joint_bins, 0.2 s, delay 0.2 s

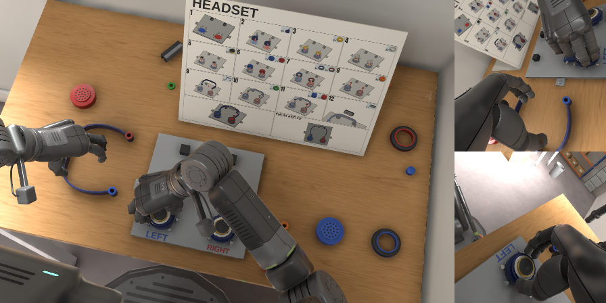R joints 26 19 -47 110 64 -89 -53, 286 2 46, 0 0 -100, -38 93 0, 41, tips 15 19 125, 24 75 126, 6 75 126, -10 41 66, -22 40 59. L joints 17 55 -33 131 53 -65 3, 338 171 102, 0 0 -100, -65 76 0, 61, tips 15 -9 125, 24 -85 126, 6 -84 126, -10 -40 66, -21 -39 60. Torso joints 302. Base. Camera 55 -177 1083, 35 7 -93, 21 -98 1

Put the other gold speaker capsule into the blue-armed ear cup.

130 128 129 129 129 126 130 109 128 128 128 128 128 128 128 128 128 128 128 128 128 128 128 128 128 128 128 128 128 128 162 128 128 128 128 128 128 128 128 128 128 128 128 128 128 128 128 128 128 128
